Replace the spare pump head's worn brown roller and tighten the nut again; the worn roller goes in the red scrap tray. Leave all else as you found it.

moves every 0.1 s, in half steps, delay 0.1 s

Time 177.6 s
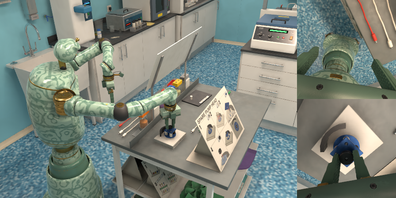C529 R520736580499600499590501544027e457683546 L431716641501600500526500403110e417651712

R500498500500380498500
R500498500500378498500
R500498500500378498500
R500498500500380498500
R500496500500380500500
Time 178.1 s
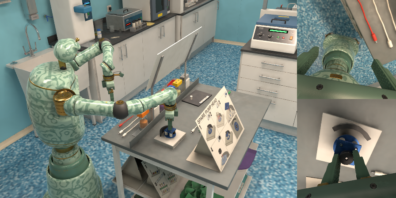C529 R520736580500600500502500600027e457680545 L431716641501600500526500403110e417651712

R500496500500380500500
R500496500500380498500
R500496500500380498500
R500496502500378498500
R500496502500378498500
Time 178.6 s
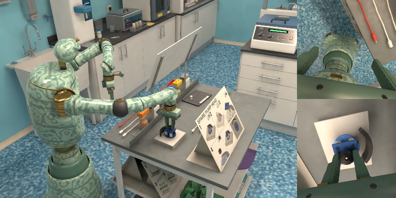C529 R520736580499600500418500557027e456677545 L431716641501600500526500403110e417651712

R500496502500378498500
R500496502500380498500
R500496502500378498500
R500496500498380498500
R500496500500380500500
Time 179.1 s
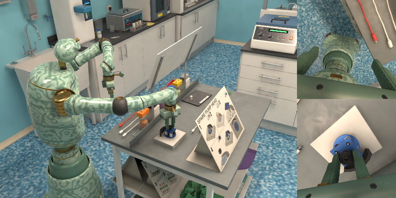C529 R520736580499600500418499443027e456675546 L431716641501600500526500403110e417651711

R500496500500406500500
R500496502500452500500
hold
hold
hold
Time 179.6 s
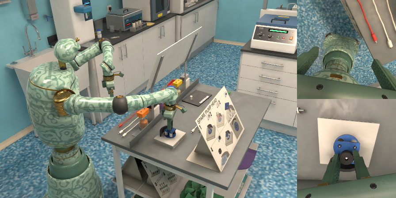C529 R520736580499600500469499405027e457674546 L431716641501600500526500403110e417651712

R500496500500550498510
R500496500500600500509
R498500500500622500500e501514496
R498500500500624500500
R498500498500624500500
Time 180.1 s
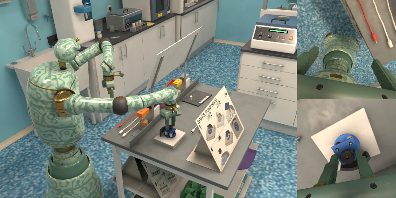C529 R520736580500600500416499446036e457675546 L431716641501600500526500403110e417651712

R498500500500624500500
R498500500500624500500
R500498500500622500500
R500498500500622500500
R498500502500622500500
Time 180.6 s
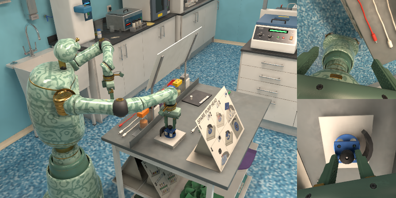C529 R520736580500600499415500552036e457677546 L431716641501600500526500403110e417651712

R498500500500624500500
R498498500500624500500
R498498500500624500500
R498500500500622500500
R500498500500622500500e500518500
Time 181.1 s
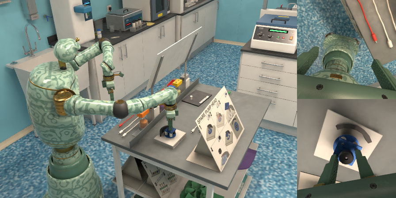C529 R520736580499600499510501599036e457679545 L431716641501600500526500403110e417651712

R500498500500624500500
R498500500500622500500
R498498500500622500500
R498500500500622500500
R500500500500624500500
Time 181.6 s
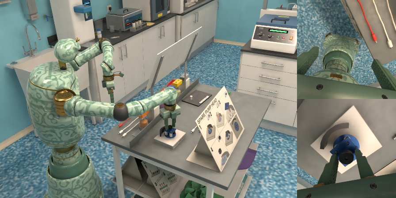C529 R520736580500600499594500534036e457683545 L431716641501600500526500403110e417651712

R498500500500624500500
R498498500500622500500
R498498500500622500500
R498500500500606502486
R500500500500524500500
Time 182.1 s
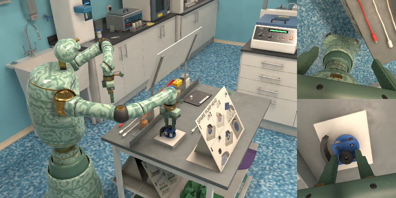C529 R520736580500600499573499431036e457686546 L431716641501600500526500403110e417651712

R500498500500434500500
R498498500500386500500
R498496500500378500500
R500498500500376498500
R500498500500376498500
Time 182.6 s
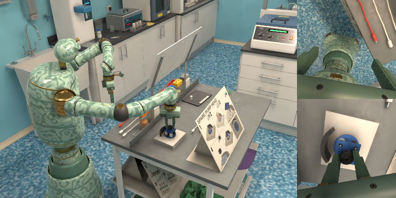C529 R520736580499600499600501492027e457685546 L431716641501600500526500403110e417651712

R500498500500378500500
R500498500498378500500
R500498500498376498500
R500498500500376498500
R500496500500376500500
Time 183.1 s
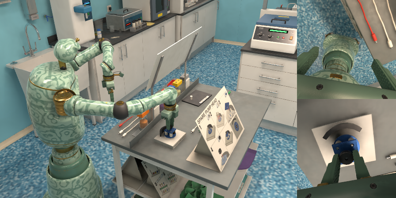C529 R520736580500600499551501586027e457681545 L431716641501600500526500403110e417651712

R500496500500376500500
R500496500500378498500
R500496500500378498500
R500496500500378500500
R500496500500376500500
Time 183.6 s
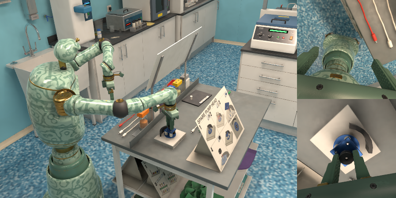C529 R520736580500600499444500583027e456678545 L431716641501600500526500403110e417651712

R500496502500376500500
R500496502500378498500
R500496502500376498500
R500496502500378500500
R500496502500378500500
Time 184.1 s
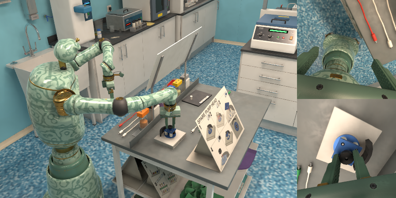C529 R520736580500600500401499486027e456676545 L431716641501600500526500403110e417651712

R500496502500378500500
R500496502500376500500
R500496500500384500500
R500496500500426500500
R500496500500472498500
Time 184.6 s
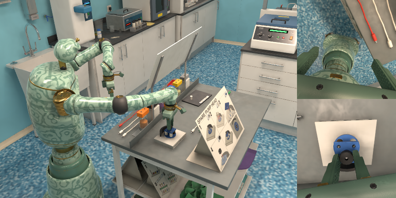C529 R520736580499600499464499407027e457674546 L431716641501600500526500403110e417651712

hold
hold
R500496502500550500510
R500496502500600500509e498512498
R500498500500622500500
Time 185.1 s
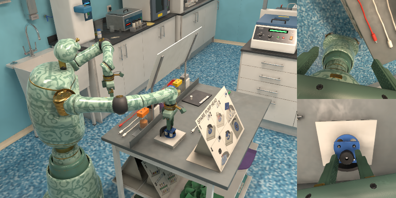C529 R520735580499600499448499415036e456673546 L431716641501600500526500403110e417651712

R498502498500624500500
R498500500500624500500
R498498500500624500500
R498500500500622500500
R498500500500622498500
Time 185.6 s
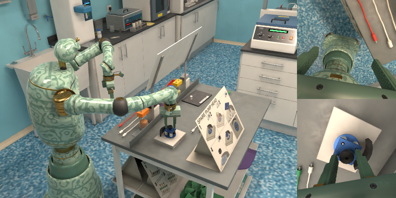C529 R520735580499600499400499510036e457676546 L431716641501600500526500403110e417651712

R500498500500624498500
R500498500500624500500
R498500500500624500500
R498500500500622500500
R498498500500622500500
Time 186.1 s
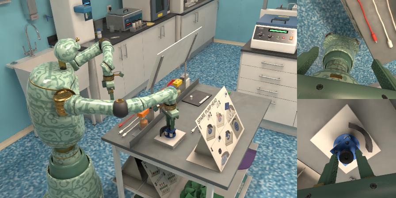C529 R520735580500600499466501594036e457678546 L431716641501600500526500403110e417651712

R498498500500622500500
R500498502500624500500
R500500500500624500500
R498500500500624500500e500520500
R498500500500622500500
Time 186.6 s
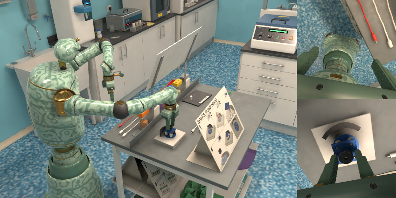C529 R520735580500600499570501571036e457681546 L431716641501600500526500403110e417651712

R498498500500622500500
R498498500500624500500
R498498500500624500500
R500500500500624500500
R500500500500622500500
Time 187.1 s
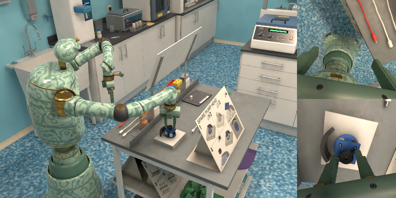C529 R520735580500600499595500468036e457685546 L431716641501600500526500403110e417651712

R498500500500604500486
R498498500500524500500
R498498500500434500500
R500498500500386500500
R500498500500376500500
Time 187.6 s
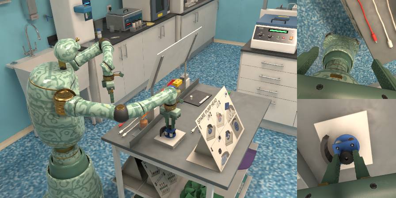C529 R520735580499600499586500449026e457686546 L431716641501600500526500403110e417651712

R500498500500376500495
R500498500500378500500
R500498500500378500500
R500498500500378498500
R500498500500376498500
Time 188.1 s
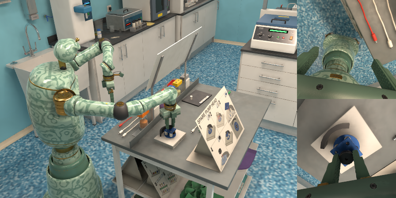C529 R520735580499600499583501556026e457682546 L431716641501600500526500403110e417651712

R500496500500376498500
R500496500500378498500
R500496500500378498500
R500496500500376498500
R500496500500376498500
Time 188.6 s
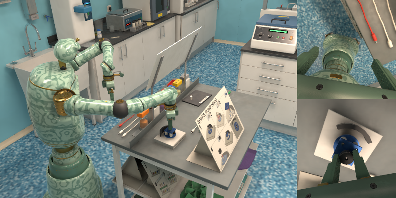C529 R520735580499600499486501599026e457679545 L431716641501600500526500403110e417651712

R500496500500378498500
R500496500500378500500
R500496502500376500500
R500496502500376500500
R500496502500376500500
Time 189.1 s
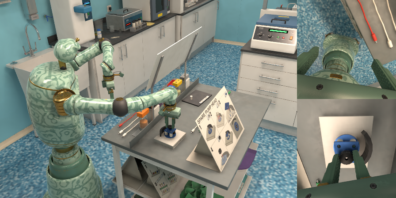C529 R520735580499600499405500530026e456676545 L431716641501600500526500403110e417651712

R500496502500378498500
R500496502500378498500
R500496502500376500500
R500496502500376500500
R500496502500384500500
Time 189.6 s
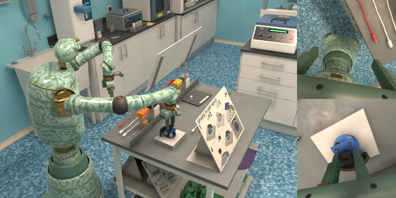C529 R520735580499600499431499428026e456674546 L431716641501600500526500403110e417651711

R500496502500426500500
R500496500500472500500
hold
hold
R500496502500550500510
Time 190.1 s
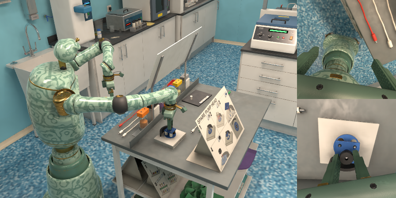C529 R520735580499600499469499405026e456673547 L431716641501600500526500403110e417651712

R500496502500600500500e500512498
R498498500500624500500
R498502498500624500500
R498500498500624500500
R498498500500624500500
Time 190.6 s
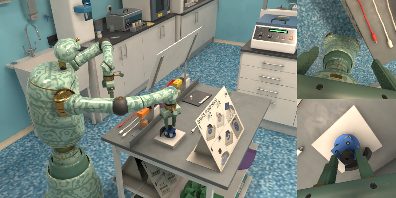C529 R520735580499600500406499466036e457675546 L431716641501600500526500403110e417651712

R498498500500624500500
R498500502500624500500
R500500500500622500500
R500498500500622500500
R498498500500622500500
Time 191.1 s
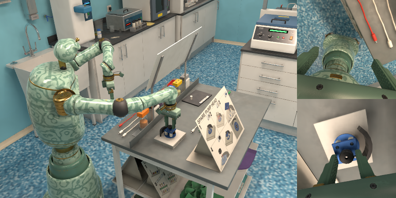C529 R520735580500600500429500570036e457677546 L431716641501600500526500403110e417651712

R498500500500622500500
R498500500500622500500
R498498500500624500500
R498498500500624500500
R500500500500622500500
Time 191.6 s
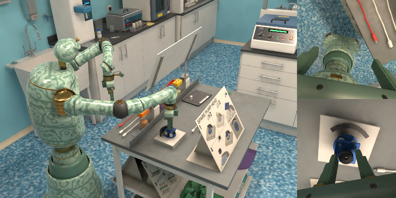C529 R520735580500600499532501595036e456679545 L431716641501600500526500403110e417651712

R500500500500622500500e502518502
R498500500500622500500
R498498500500624500500
R498498500500622500500
R498498500500622500500
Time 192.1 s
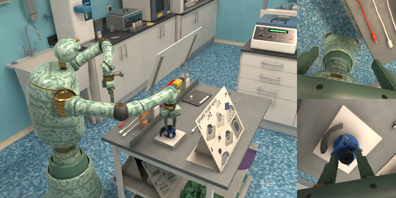C529 R520735580500600499597500523036e457683545 L431716641501600500526500403110e417651712

R498500500500622502500
R500500500500624500500
R500498500500608500485
R498498502500522500500
R498498500500432500500
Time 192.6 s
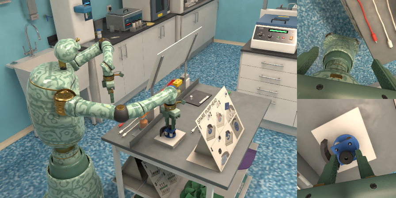C529 R520735580499600499564500423027e457686546 L431716641501600500526500403110e417651712

R500498500500384500500
R500498500500376500500
R500498500500376500500
R500498500500378500500
R500498500500378500500
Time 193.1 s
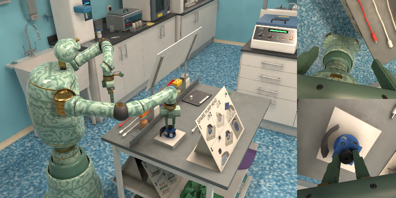C529 R520735580499600499600501503026e457683546 L431716641501600500526500403110e417651712

R500498500500376498500
R500498500500376498500
R500498500500378500500
R500498500500378500500
R500498500500376498500
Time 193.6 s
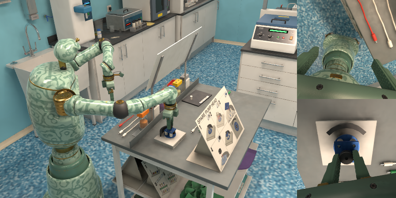C529 R520735580499600499531501595026e457680545 L431716641501600500526500403110e417651712

R500498500500376498500
R500498500500376498500
R500498500500376500500
R500498500500376500500
R500498500500378500500
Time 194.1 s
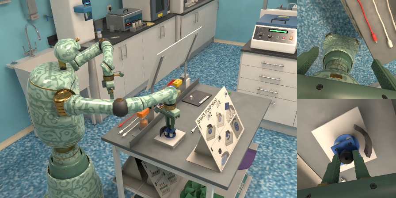C529 R520735580499600499427500568026e456677545 L431716641501600500526500403110e417651712

R500498502500378498500
R500498502500378498500
R500498502500376500500
R500498502500376500500
R500498502500378500500
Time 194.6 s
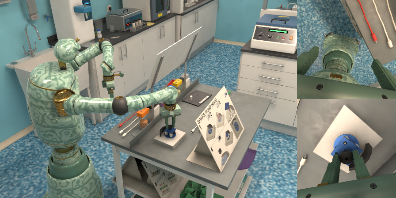C529 R520735580499600500403499475026e456675546 L431716641501600500526500403110e417651712

R500498500500378500500
R500498500500384500500
R500498500500426498500
R500498502500472498500
hold
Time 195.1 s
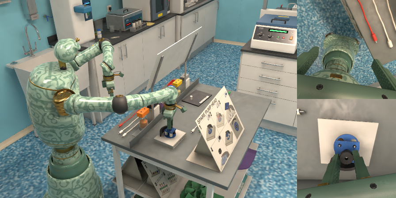C529 R520735580499600500468499405026e456673546 L431716641501600500526500403110e417651712

R500498502500500500500
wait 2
R500498500500550500510
R500498500500600500500e500512498
R498500500500624500500
R498500500500624500500
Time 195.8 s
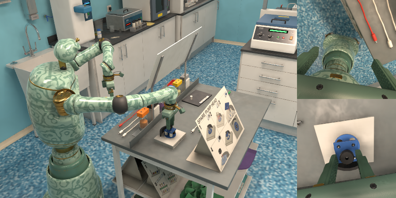C529 R520735580499600499439499421036e457674546 L431716641501600500526500403110e417651712

R498500500500622500500
R500498500500622500500
R498498500500624500500
R498500500500624498500
R498500500500624498500
